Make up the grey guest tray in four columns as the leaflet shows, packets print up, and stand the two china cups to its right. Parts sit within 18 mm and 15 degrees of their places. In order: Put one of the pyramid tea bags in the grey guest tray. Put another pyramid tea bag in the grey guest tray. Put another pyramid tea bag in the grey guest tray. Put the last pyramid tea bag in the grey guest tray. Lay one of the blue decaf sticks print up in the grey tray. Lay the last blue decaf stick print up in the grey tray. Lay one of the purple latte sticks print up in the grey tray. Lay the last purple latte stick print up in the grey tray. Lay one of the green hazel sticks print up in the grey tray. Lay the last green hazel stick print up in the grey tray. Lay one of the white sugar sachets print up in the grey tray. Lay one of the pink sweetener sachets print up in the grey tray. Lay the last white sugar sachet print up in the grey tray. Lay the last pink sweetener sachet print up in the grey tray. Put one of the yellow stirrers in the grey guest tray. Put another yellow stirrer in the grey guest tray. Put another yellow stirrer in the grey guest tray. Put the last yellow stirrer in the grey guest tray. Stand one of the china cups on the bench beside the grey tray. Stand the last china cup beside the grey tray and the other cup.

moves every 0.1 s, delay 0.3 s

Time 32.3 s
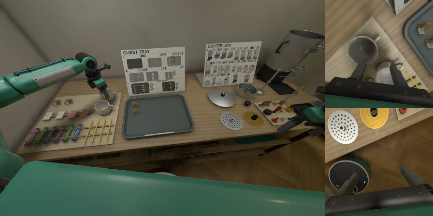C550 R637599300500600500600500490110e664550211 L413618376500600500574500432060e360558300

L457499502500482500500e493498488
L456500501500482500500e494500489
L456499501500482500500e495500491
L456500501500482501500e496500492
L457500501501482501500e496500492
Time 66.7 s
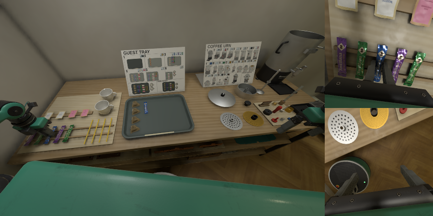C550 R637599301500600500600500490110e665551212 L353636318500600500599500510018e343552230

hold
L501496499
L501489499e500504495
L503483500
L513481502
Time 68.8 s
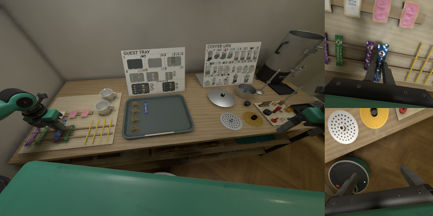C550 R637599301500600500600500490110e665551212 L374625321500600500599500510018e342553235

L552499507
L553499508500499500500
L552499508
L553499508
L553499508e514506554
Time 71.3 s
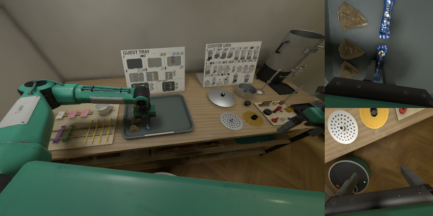C550 R637599300500600500600500490110e664550211 L482638337500600500599500512018e390571326

L498499499
hold
hold
hold
L499500499500500500508
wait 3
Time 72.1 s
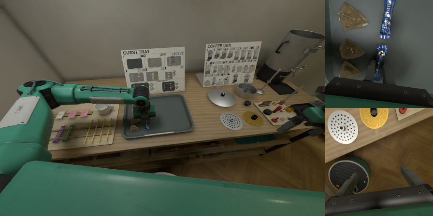C550 R637599300500600500600500490110e664550211 L481638337500600500599500512018e389571326

L499498500
L499496500
L498490499
L497481498
L488475497
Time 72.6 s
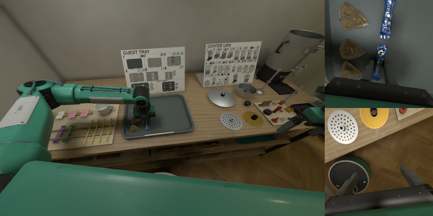C550 R637599300500600500600500490110e664550211 L481638337500600500599500512026e389571326

L474474496
L460477493
L452482491500501500500e458485467
L449488491500501500512e457488461
L448492491e458491456
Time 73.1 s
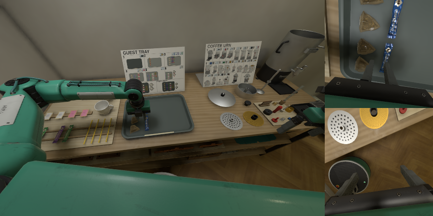C550 R637599300500600500600500490110e664550211 L473626336500600500599500512026e383566323

L447495490
L446498490499501500500
L446500490
L447500491
L447499491
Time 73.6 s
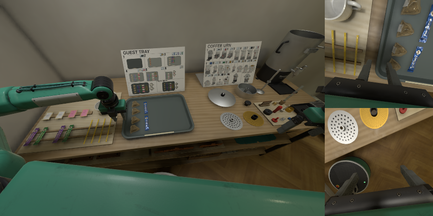C550 R637599300500600500600500490110e664550212 L445621331500600500599500511038e360560300

L447499491
L447500490
L448500490500501501500
L447499491
L448499491
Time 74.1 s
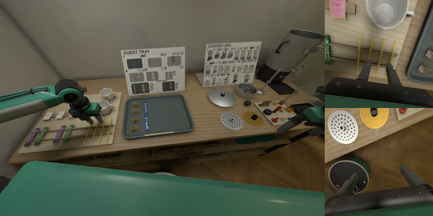C550 R637599301500600500600500490110e665550212 L416621327501600500599499510038e346558270

L447500490500500500500
L447501490e499497462
L449502491e500500466
L453503492500501501500
L460504493
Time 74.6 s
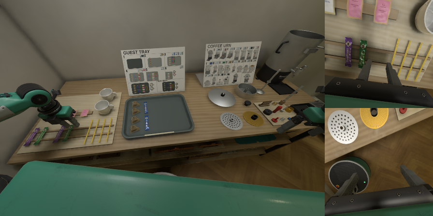C550 R637599301500600500600500490110e665551212 L386622323500600500600500509038e342554244

L470505494
L482504496
L493502498
L498500499
hold
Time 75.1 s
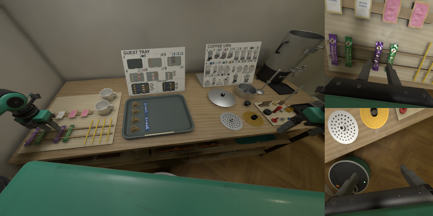C550 R637599301500600500600500490110e665551212 L365624319500600500600500508038e343553231

hold
hold
hold
L502499499
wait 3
L500510499
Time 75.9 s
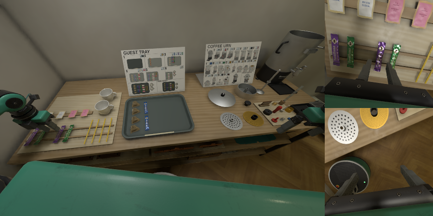C550 R637599301500600500600500490110e665551212 L364625319500600500600500508038e343553230

L501520499500499500500
L501522500500498500500
L500519500
L500514499
L500508499501500500480
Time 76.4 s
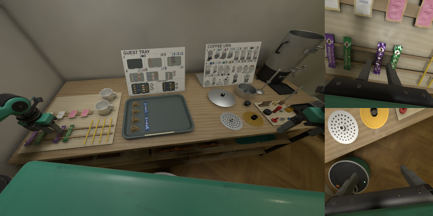C550 R637599301500600500600500490110e665551212 L365630319500600500600500509038e343553231

L500504499
hold
hold
hold
hold
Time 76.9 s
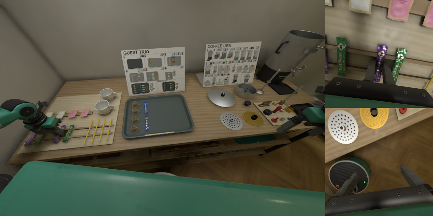C550 R637599301500600500600500490110e665551212 L365636319500600500599500510018e342552233

hold
L500498499
L500495499
L501488499e500505496
L503481500e501504497
L510474504e500502501
L519472507
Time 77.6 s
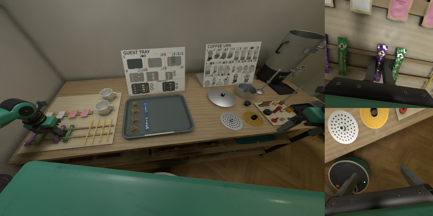C550 R637599301500600500600500490110e665551212 L365635319500600500599500510018e342552233

L528476511
L533482513
L530487512
L523491509
L513496504500500499500
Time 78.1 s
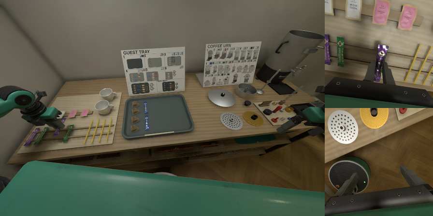C550 R637599301500600500600500490110e665551212 L374622323499600500599501510018e342554235

L504499500
hold
hold
L510498504
L522496509
L533496513
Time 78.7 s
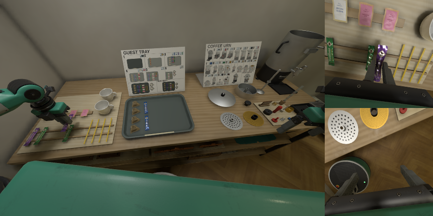C550 R637599301500600500600500490110e665551212 L383619326500600500599500510018e342554243

L539497515
L544498517500499500500
L546499518
L547499518e512503551
L548498519e515501551
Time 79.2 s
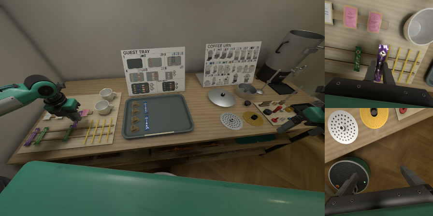C550 R637599301500600500600500490110e665551212 L396618332500600500599500510018e343555255

L547498519e519501551
L546500518
L546500518
L546499518
L546499517
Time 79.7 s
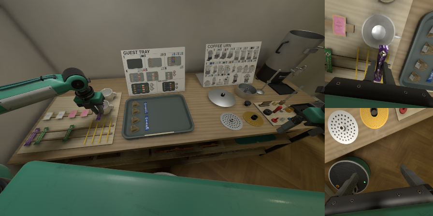C550 R637599301500600500600500490110e665550212 L422618342500600500599500511018e350557283

L547499518
L547500519e537500542
L546501518e537498538
L545503518
L545507518
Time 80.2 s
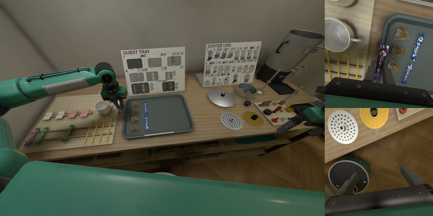C550 R637599301500600500600500490110e664550212 L448618352500600500599500511018e366560308

L544512517501499500500
L542517516
L537523514
L528527511
L516527507
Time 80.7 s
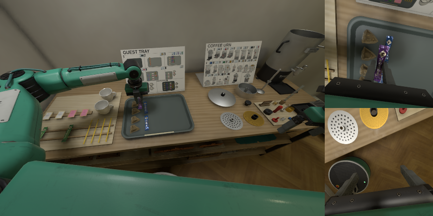C550 R637598300500600500600500490110e664550211 L474621362499600500599501512018e387561326

L505524503e508510502
L500517500e503507500
L499510499e502505500
L499505499e501503500
hold
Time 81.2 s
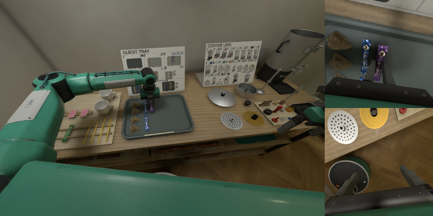C550 R637599300500600500600500490110e664550211 L487635367499600500599501512018e401568333

hold
hold
hold
L498499499
hold
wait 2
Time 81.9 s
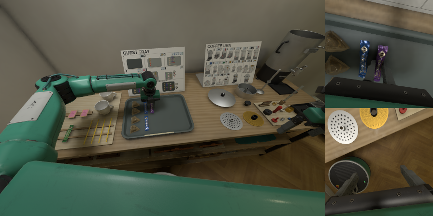C550 R637599300500600500600500490110e664550211 L487638367500600500599500512018e401570333

L499499499500500500508
hold
hold
hold
L499498500
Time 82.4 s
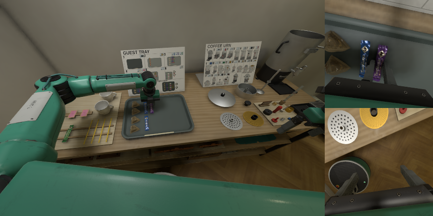C550 R637599300500600500600500490110e664550211 L487638367500600500599500512026e401570332

L499496500
L499490499
L498481498
L490473496
L477470492
L465472488
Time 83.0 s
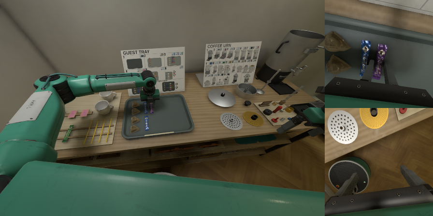C550 R637599300500600500600500490110e664550211 L486636367500600500599500512026e400569332

L456477484e461485478
L452483483500500500512
L450489482
L448493482499500500500
L448497482
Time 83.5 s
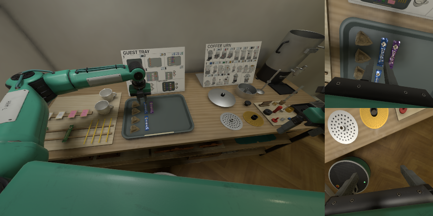C550 R637599300500600500600500490110e664550211 L472622362500600501599500512026e386561326

L448499482
L449500482e467494459
L449500482
L448499481
L449499481500501500500
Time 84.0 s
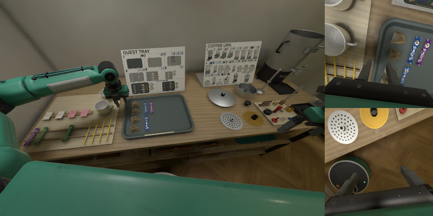C550 R637599300500600500600500490110e664550211 L445618353500600500599500512038e364559305

L449499482
L449500482
L449500482
L449499482
L449499482
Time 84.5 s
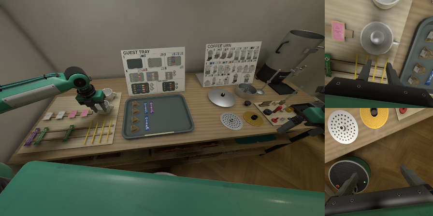C550 R637599301500600500600500490110e665550212 L416618344500600500599500511038e349558279

L449499482
L448500482
L449500482
L450499482e499499466
L449499482e500501468
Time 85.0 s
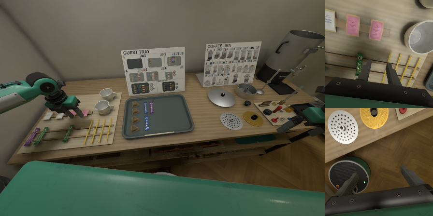C550 R637599301500600500600500490110e665550212 L388618335500600500599500511038e342555253

R500499499 L449500482e502499473
L450501482e502498476
L449503481e503498478
L452504482e502500484
L455506484
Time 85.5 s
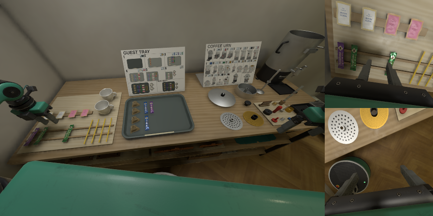C550 R637599301500600500600500490110e665551212 L360619326501600500599499511038e342554234

L463508487500501501500
L474511490
L485509494
L494504497
hold
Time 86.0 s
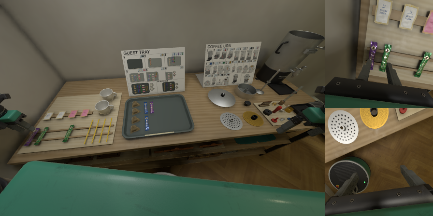C550 R637599301500600500600500490110e665551212 L334622317500600500599500510038e344554225

hold
hold
hold
L501499500
hold
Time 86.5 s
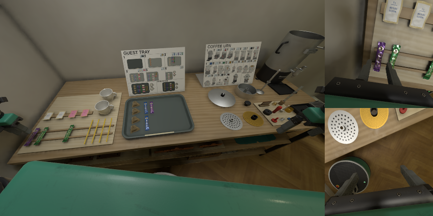C550 R637599301500600500600500490110e665551212 L330625316500600500599500510038e344553225

L501499499
L501499499
hold
L500501499500500500494
L499509499
L499518499
L499521499
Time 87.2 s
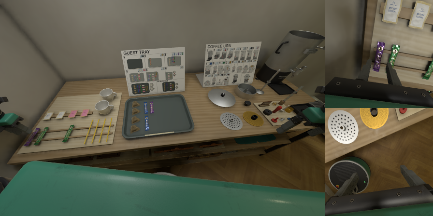C550 R637599301500600500600500490110e665551212 L331625316500600500599500510038e343553225

L500519499
L500514499
L500509499500500500486
hold
hold
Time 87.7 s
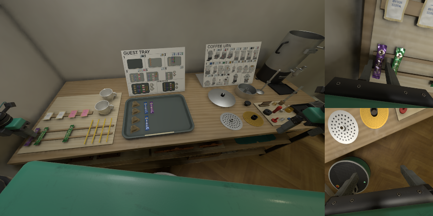C550 R637599301500600500600500490110e665551212 L330635316500600500600500510032e343553227

hold
hold
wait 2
L500498499
L500496499
L501489499
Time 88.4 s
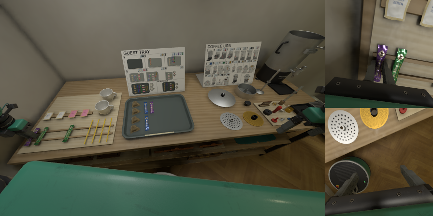C550 R637599301500600500600500490110e665551212 L330636316500600500599500510018e343553228

L503483500e501502493
L513480501e501503494
L524481503
L531485505500500500500
L533489505
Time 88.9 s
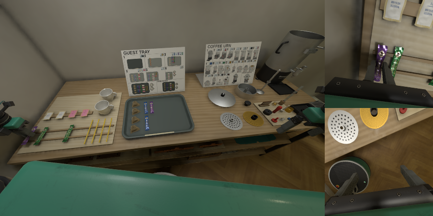C550 R637599301500600500600500490110e665550212 L331631316500600500599500510018e343553226

L530493503
L524496503
L514498501
hold
L500499499
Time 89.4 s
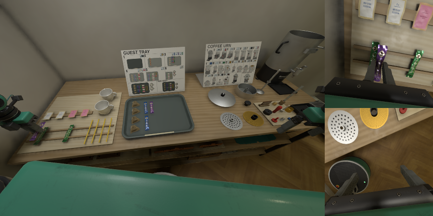C550 R637599301500600500600500490110e665551212 L347625318499600500599501510018e343553226

hold
hold
hold
L512498501
L525498503
L536498505e498504510
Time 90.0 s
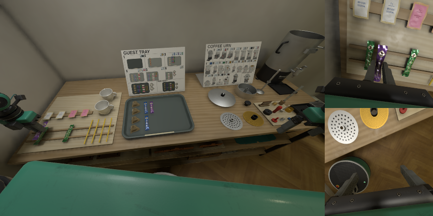C550 R637599301500600500600500490110e665551212 L350624318500600500599500510018e343553227

L543497506e498505514
L548498507e497503518
L550499507
L552499507
L552499507500499499500
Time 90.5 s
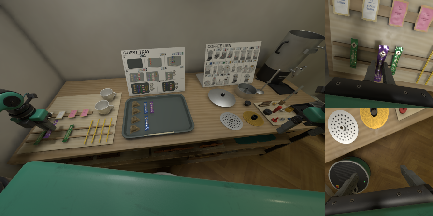C550 R637599301500600500600500490110e665551212 L364624321500600500599500510018e343554231

L552499507
L551499507
L551499507
L551500507
L552500507
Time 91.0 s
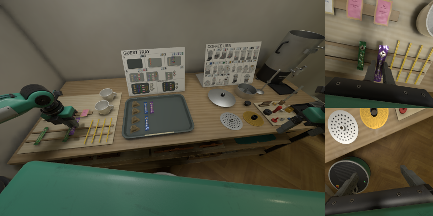C550 R637599301500600500600500490110e665551212 L390624324500600500599500511018e342555247

L551499508
L551499507e517502553
L551500507e522501554
L551499508
L551499507
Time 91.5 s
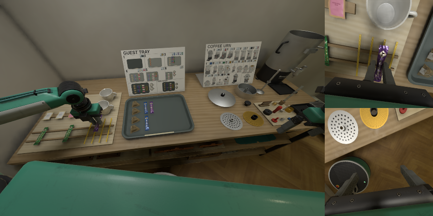C550 R637599301500600500600500490110e665550212 L421624329500600500599500511018e347559273

L552499507
L551500507
L551501507501499500500e540503546
L551502507
L551504507
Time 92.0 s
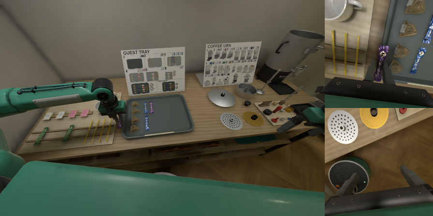C550 R637599301500600500600500490110e664550212 L450624333500600499599500511018e362561303

L550509506
L545513506
L539517506
L525520503e527510513
L512521501
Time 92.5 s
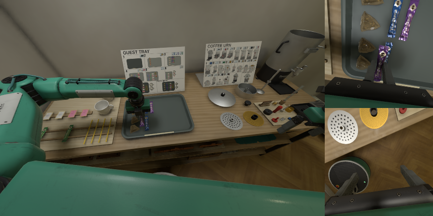C550 R637599300500600500600500490110e664550211 L478626336499600500599501512018e386564325

L503516500
L500511499
L499505500
hold
hold
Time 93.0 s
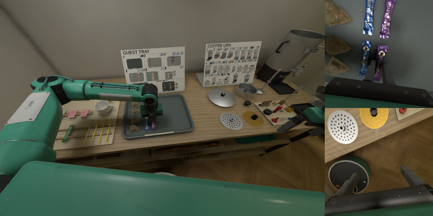C550 R637599300500600500600500490110e664550211 L491636338500600500599500512018e398570331

hold
hold
L498499499
hold
L498499499
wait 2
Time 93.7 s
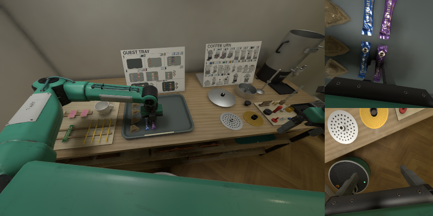C550 R637599300500600500600500490110e664550211 L491638338500600500599500512018e398571331

hold
L499500499500500500508
hold
hold
hold
L499498500
